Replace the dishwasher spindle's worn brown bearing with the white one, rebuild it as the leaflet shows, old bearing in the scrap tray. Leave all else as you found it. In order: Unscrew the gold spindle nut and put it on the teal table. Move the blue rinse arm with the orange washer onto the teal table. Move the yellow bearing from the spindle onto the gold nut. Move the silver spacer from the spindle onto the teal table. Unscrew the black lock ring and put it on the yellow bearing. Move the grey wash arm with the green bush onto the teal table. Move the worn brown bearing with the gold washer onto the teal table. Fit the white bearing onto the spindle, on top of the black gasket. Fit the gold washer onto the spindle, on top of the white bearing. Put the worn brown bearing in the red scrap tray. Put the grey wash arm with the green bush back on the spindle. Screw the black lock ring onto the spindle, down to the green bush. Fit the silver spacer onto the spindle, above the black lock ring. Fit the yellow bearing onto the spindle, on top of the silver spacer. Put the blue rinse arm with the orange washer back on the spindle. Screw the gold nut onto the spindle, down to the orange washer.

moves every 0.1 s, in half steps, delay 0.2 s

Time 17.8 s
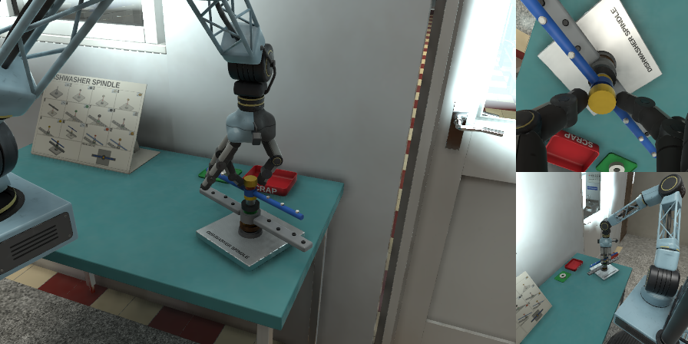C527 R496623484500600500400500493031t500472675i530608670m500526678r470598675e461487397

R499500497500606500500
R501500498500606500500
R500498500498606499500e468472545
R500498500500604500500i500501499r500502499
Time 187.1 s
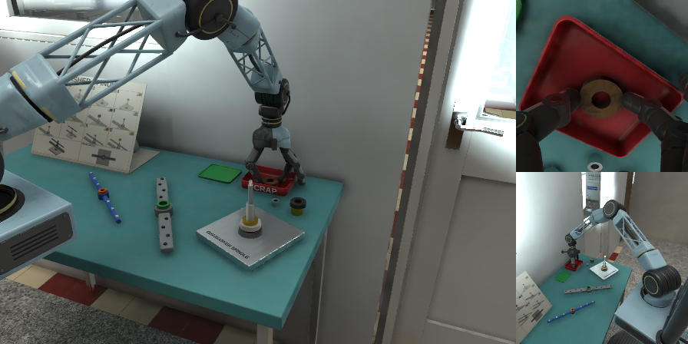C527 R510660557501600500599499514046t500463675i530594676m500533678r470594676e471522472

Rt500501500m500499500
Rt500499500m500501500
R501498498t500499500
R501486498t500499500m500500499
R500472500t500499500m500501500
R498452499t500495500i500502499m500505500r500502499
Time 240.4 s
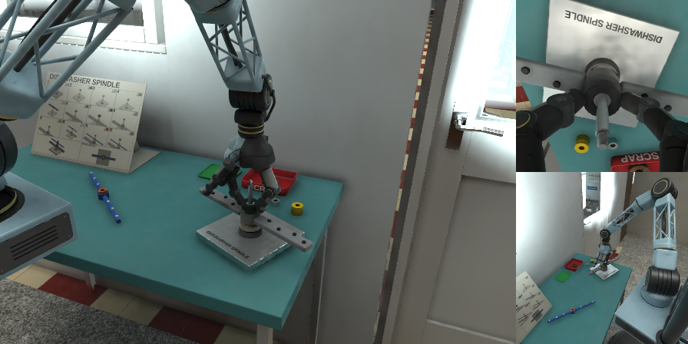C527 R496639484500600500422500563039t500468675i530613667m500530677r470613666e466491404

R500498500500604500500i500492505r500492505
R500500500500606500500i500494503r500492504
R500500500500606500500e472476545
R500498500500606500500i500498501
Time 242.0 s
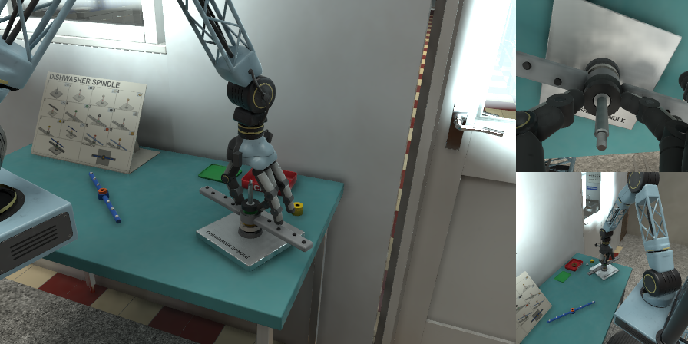C527 R496639484500600501581500442039t500468675i530595676m500530677r470594676e443476442

R500500500500612500500
R501498498500614500500
R503500499500614500500
R500500500498606499500
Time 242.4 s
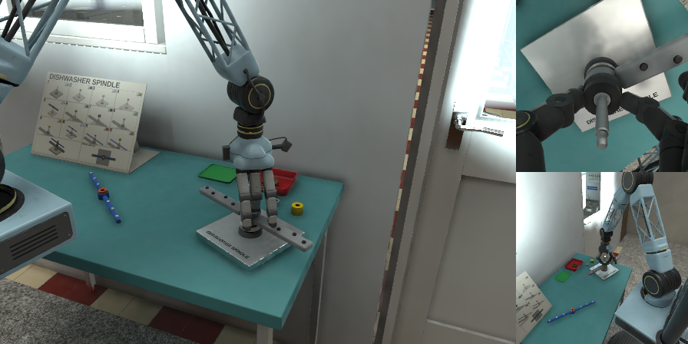C527 R496639484500600500517500401038t500468675i530595677m500529677r470594676e438475451

R496500500498570499500e485502526
hold
R501500498500506500500
hold
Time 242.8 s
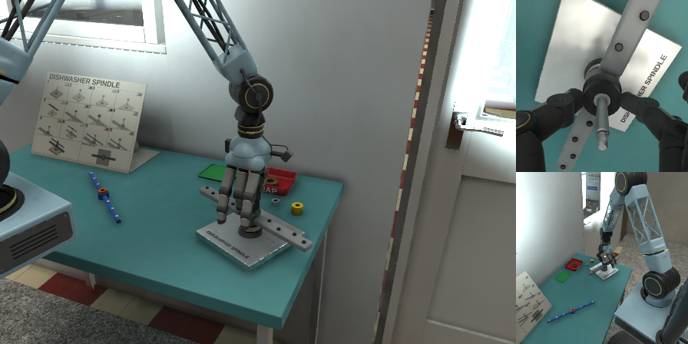C527 R496639484500600500458500409038t500468675i530595677m500530678r470594676e434476458

hold
Rt500509498m500485496
Rt500499500m500499500
Rm500501500
hold
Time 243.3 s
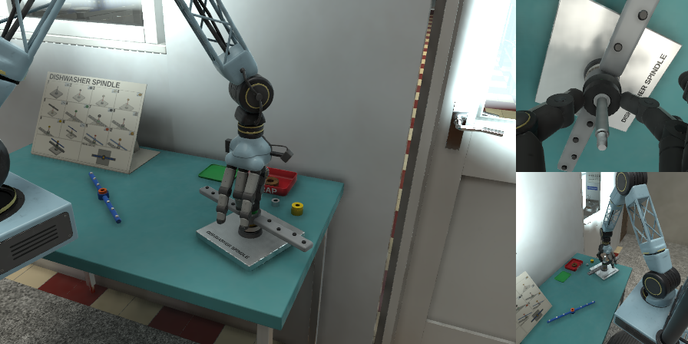C527 R496639484500600500458500409039t500468675i530595677m500530678r470594676e434476458

R500500500499502502500t500500499m500501500
Rt500499500
R500490500t500495500i500502499m500505500r500502499
R500474500498500499500t500494500i500516492m500506500r500515492
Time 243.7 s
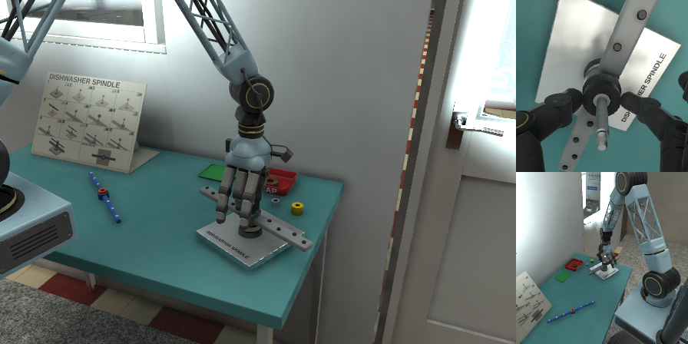C527 R496639484500600499457499410043t500466675i530595677m500532678r470594676e434476458

R500448500t500494500i500520488r500517491
R499426502t500497500i500521486r500517490
R499410502499500502500i500515489r500515489
R501406503499496502500i500511491r500514490
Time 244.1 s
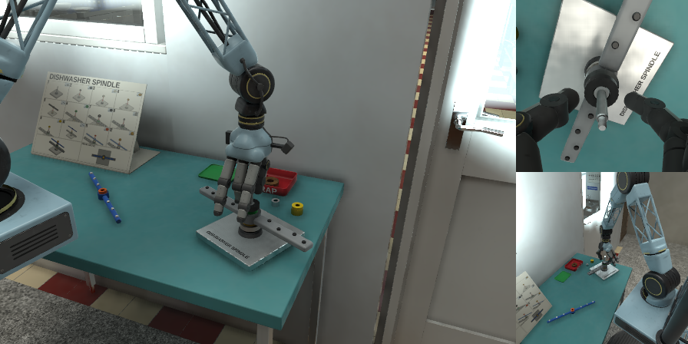C527 R496634484500600499457499410053t500461675i530607671m500537678r470605671e431473457

R507414514497480501500i500507495
R512430529497460501500r500506495
R520454550497442501500i500504497
R526474566499428502500i500502498
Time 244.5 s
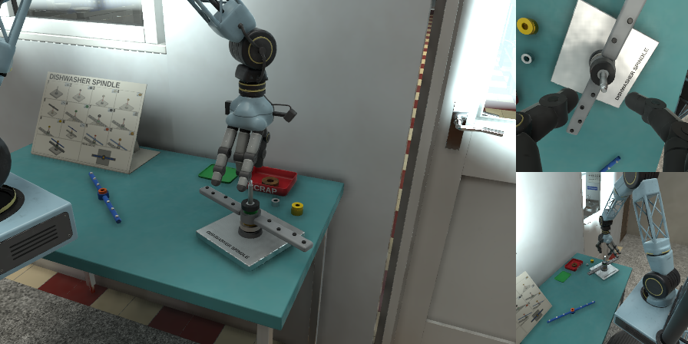C527 R497615485500600498462498408055t500460675i530622660m500538678r470623659e421467451

R531498576499416502500
R532514579500408500500
R529532573500404500500i500503497e555534519
R527542568500402500500e558536516
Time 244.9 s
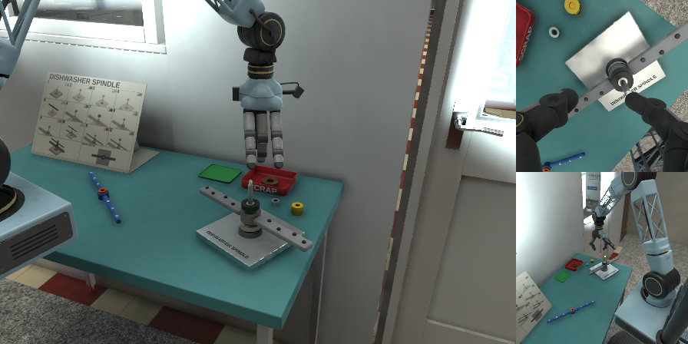C527 R502609499500600497518497402055t500460675i530622659m500538678r470624657e423468453

R524552560501404498500e559538514
R522558555501404498500
R520566550503404499500
R520574545503404499500
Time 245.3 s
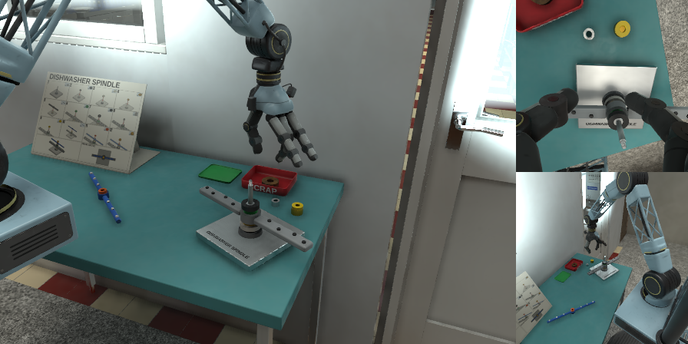C527 R508618513503600497576496435055t500460675i530622659m500538678r470624657e435476457

R517584542503406499500
R512588538501414498500
R510582528501432498500
R507568518503454499500e546544504
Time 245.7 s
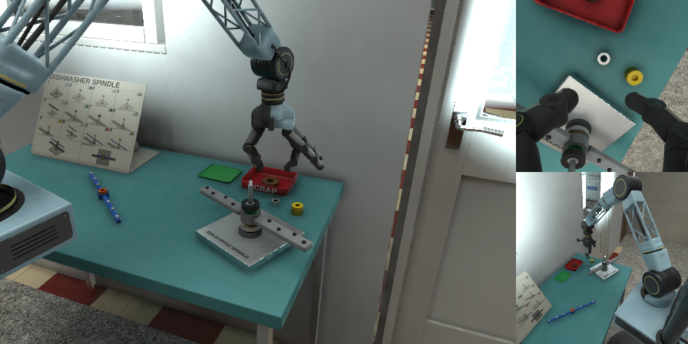C527 R511633522504600499600496497055t500460675i530623659m500538678r470624657e448486460

R506548511503476497500e530530500
R502532505
R498516504
hold
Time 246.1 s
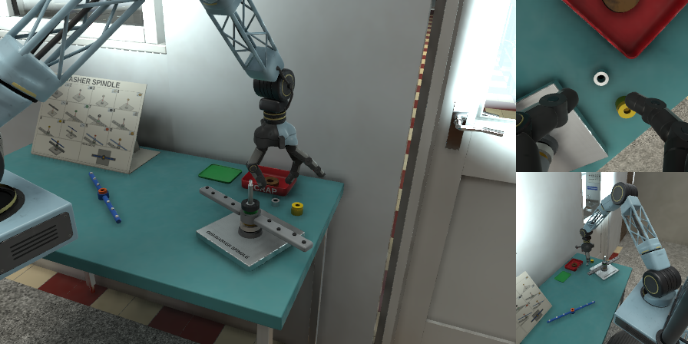C527 R513646526505600501596495527055t500460675i530623659m500538678r470624657e457495461

hold
hold
hold
R500508500
R500518500
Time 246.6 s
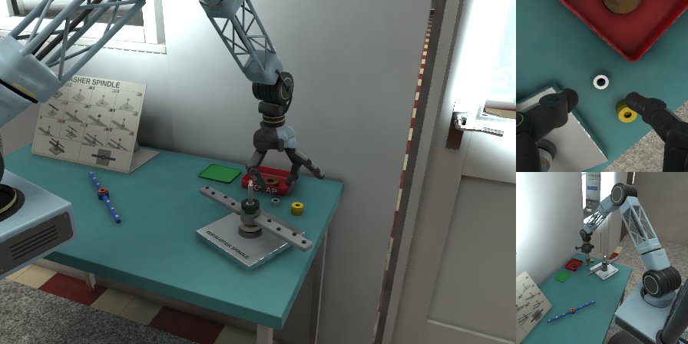C527 R513647526505600501596495526055t500460675i530623659m500538678r470624657e458496462

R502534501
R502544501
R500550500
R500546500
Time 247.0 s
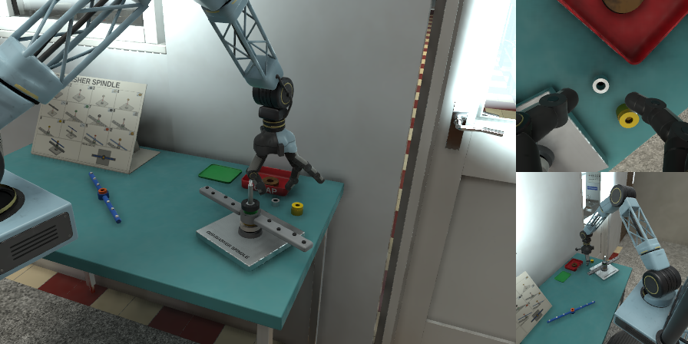C527 R513652526505600502596495526055t500460675i530623659m500538678r470624657e459498463

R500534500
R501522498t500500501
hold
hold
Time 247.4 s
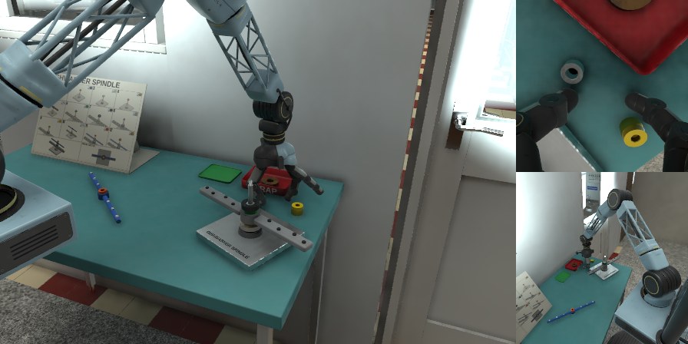C527 R513660526505600501596495526055t500460675i530623659m500538678r470624657e462503467

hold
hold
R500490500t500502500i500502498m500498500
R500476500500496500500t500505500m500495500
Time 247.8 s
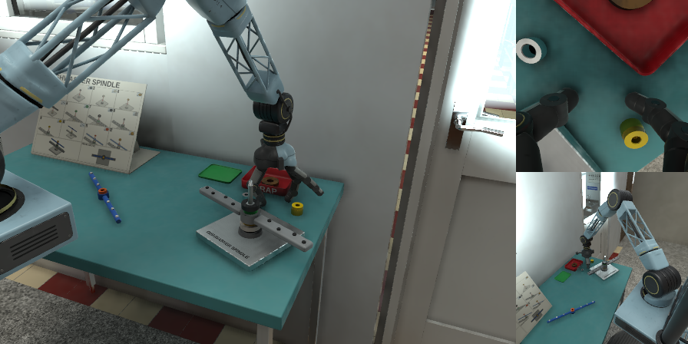C527 R513661526505600501596495526055t500460676i530623659m500538678r470624657e462504467

R498458499500474500500t500505500m500492500
R498446499500448500500t500505500m500495500
R497444501500424500500t500505500m500495500
R497448503500408500500t500505500m500496500e523486431
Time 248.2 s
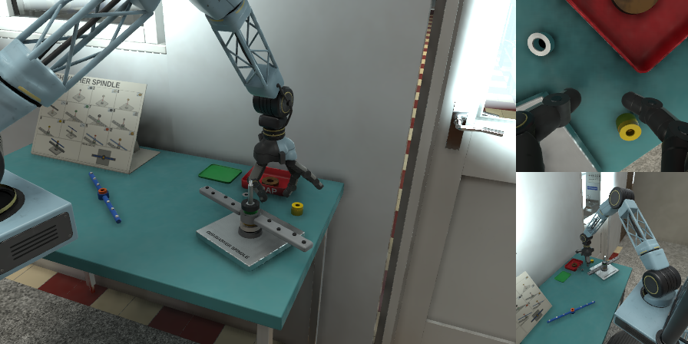C527 R513655526505600502593495537046t500464676i530622660m500533678r470624657e461501464

R495452502500400500500t500503499m500495499
R493456501499398502500t500512497i500500499m500482495r500496504
R487460505499400502500t500501500i500503497m500499500r500501500
R483466510499400502500t500508498i500502498m500490497r500497503
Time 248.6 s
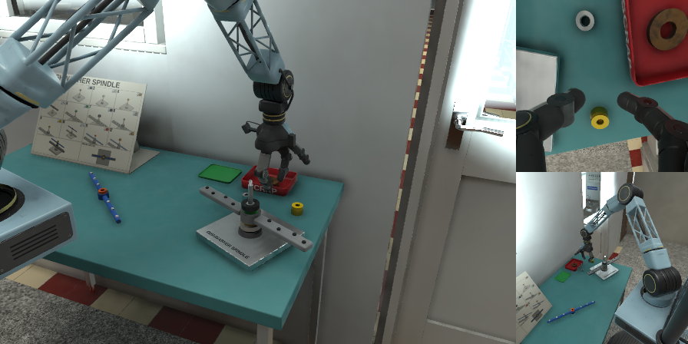C527 R512644526503600505551494586036t500468676i530621660m500527677r470624657e464498452

R476474511501400503500t500497501i500505496m500508502r500501499
R470484513501398503500i500505496m500506502r500501499e530522461
R468498514500398500500e533530468
R465510516500400500500i500503497r500504497
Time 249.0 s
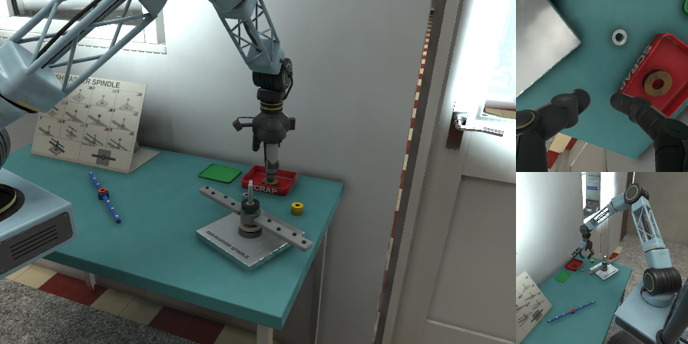C527 R508638528499600505482495598025t500473675i530620661m500522676r470622660e469499442

R465522516500402500500
R465528516499406502500i500501499r500502498
R470532513499418502500r500501499
R476530511500434500500e526540500
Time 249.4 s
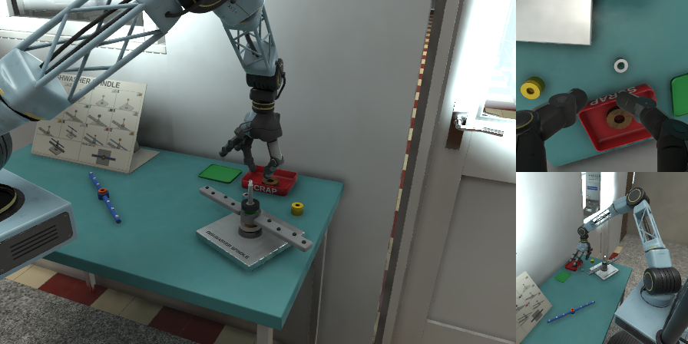C527 R501640531496600503422495563033t500471675i530624658m500527678r470624657e475505437

R482528507500458500500
R484522506500480500500
R492512503
hold
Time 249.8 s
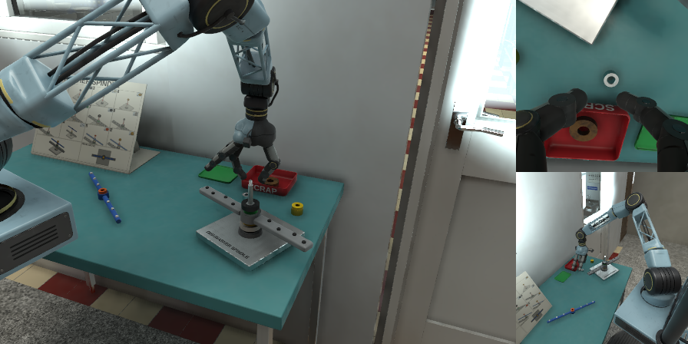C527 R496646533495600501404495526033t500471675i530625657m500527678r470625657e480513438

hold
R500500500
hold
R497504501
R493510501
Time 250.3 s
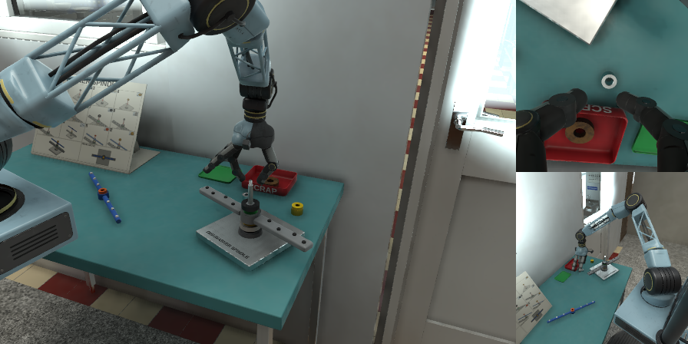C527 R496647534495600501403495526033t500471675i530625657m500527678r470625657e481514439

R488524502
R484538502
R485548500
R491550501
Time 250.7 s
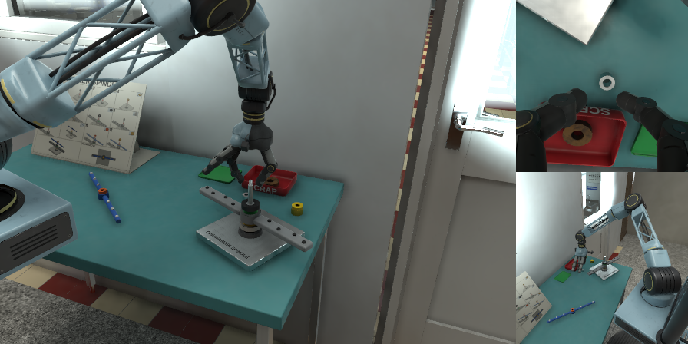C527 R495649534495600501404495526033t500471675i530625657m500527678r470625657e481515440

R496540498
R500528500
R500516500
hold
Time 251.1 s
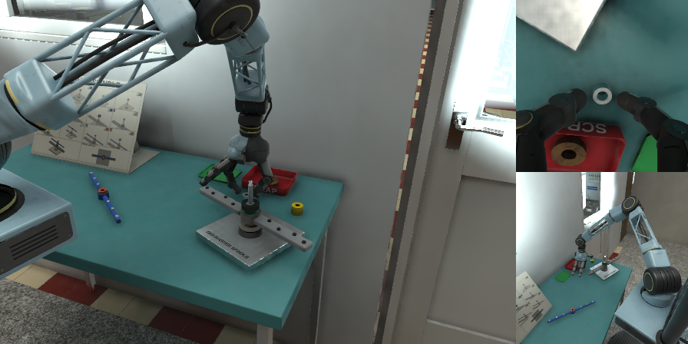C527 R492659534495600501404495526033t500471675i530625657m500527678r470625657e482519443

hold
R498500499t500500501m500498500
Rt500504501m500495500
hold
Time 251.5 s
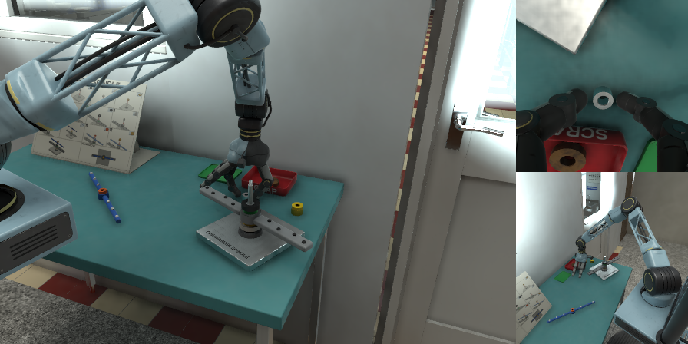C527 R492661534495600501403495526033t500471675i530625657m500527678r470625657e483520444

Rt500505500m500495500
Rt500506500m500495500
Rt500506500m500495500
Rt500505500m500495500
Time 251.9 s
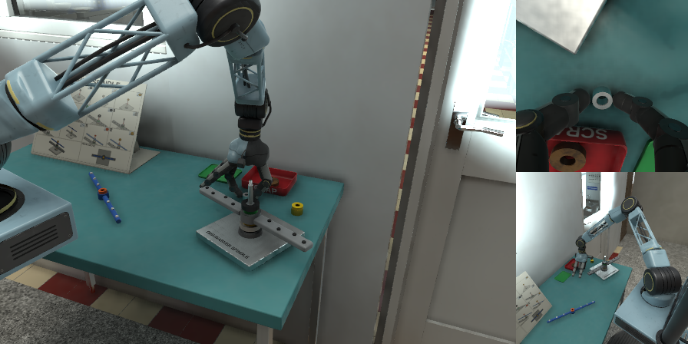C527 R492661534495600501403495526025t500474676i530625657m500522678r470625657e483519444

Rt500502499m500496498r500499501
Rt500506498i500495504m500490496r500494505
Rt500510496i500493506m500484493r500493506
R498496499t500511496i500493506m500484494r500493506
R498488499t500511496i500492506m500484494r500492506
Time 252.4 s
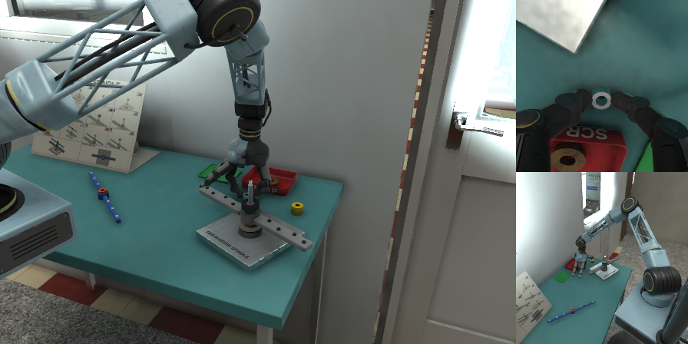C527 R492661534495600501403495526021t500476676i530625657m500520678r470625657e483519444

R500476500t500509497i500492506m500487496r500492506
R500468500t500506498i500492506m500492497r500492506
R500468500t500505498i500492505m500493498r500492505e497488486
R500474500i500492505r500492505
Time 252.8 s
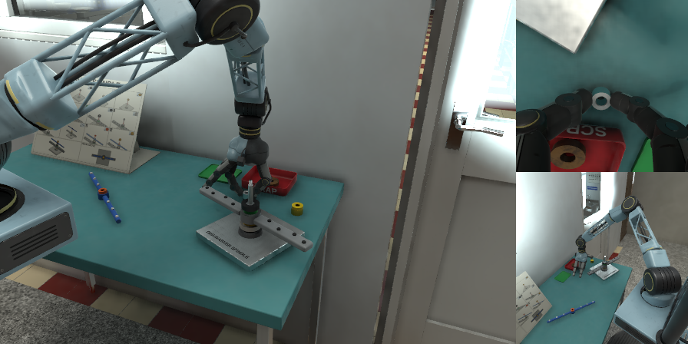C527 R492658534495600501403495526019t500477676i530614665m500519678r470614665e482518443

R500486500
Ri500494503r500495503
hold
hold
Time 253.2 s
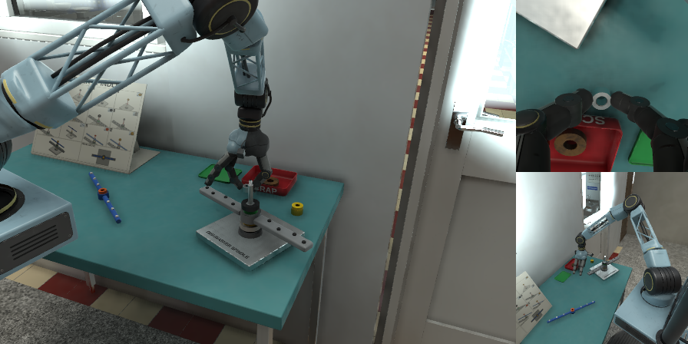C527 R492653534495600501403495526019t500477676i530606671m500520678r470605671e481516441

R500488496500502500500
R502476490500506500500
R503462484500514500500
R502456479500524500500
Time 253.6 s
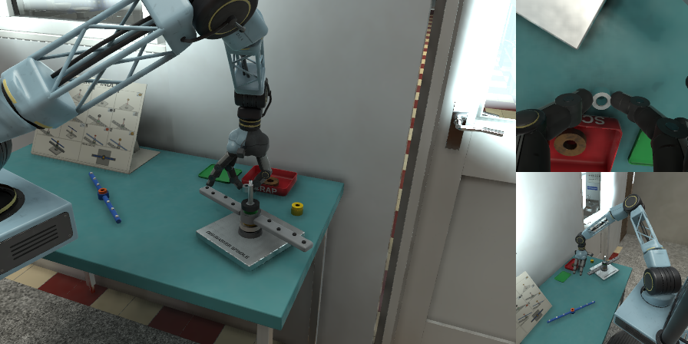C527 R492653534495600501404495526019t500477676i530601673m500520678r470602673e481515441

R501450477500532500500
R500450474500538500500i500498501m500490497r500498501
R502454475500538500500t500507498i500496502m500489496r500497501
R502456475499538502500t500508498i500495502m500487496r500496502
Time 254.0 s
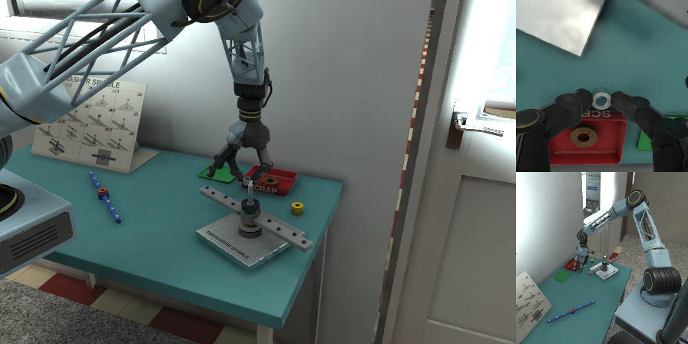C527 R493644530496600502409495540019t500477676i530601673m500520678r470602673e477507436

R502460475499540502500t500509497i500496502m500486495r500496502e473462476
R503462473500540500500t500510497m500484494r500496502e473464477
R502464475500540500500i500498501m500484494
R501464477499538502500
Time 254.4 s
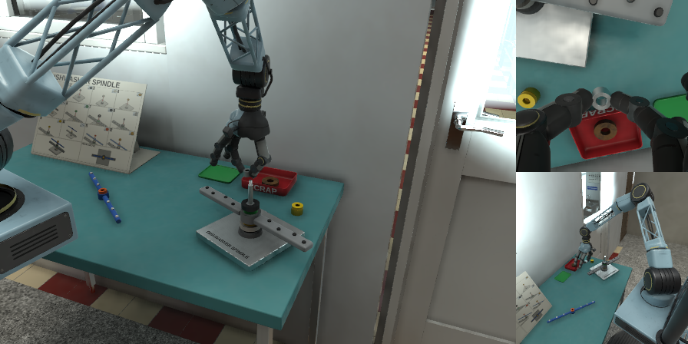C527 R493636525496600503421495561019t500477676i530597675m500519678r470599674e471498432

R502464475499538502500r500498500
R502466475500538500500
R502466475500540500500
R500468474500540500500
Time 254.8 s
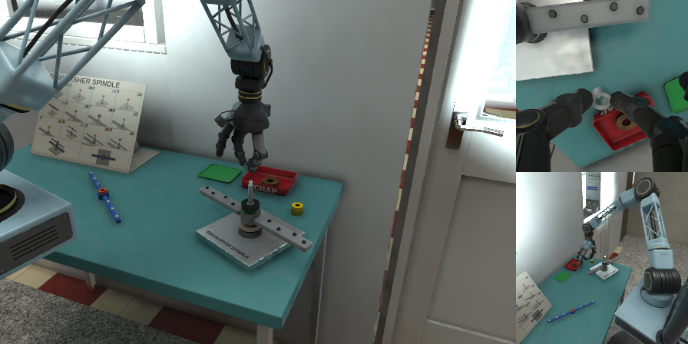C527 R493628519497600504444495583018t500478676i530595676m500519678r470595676e465490429

R503470473499538502500
R502470475499538502500
R503470473498538499500
R501470472498538499500
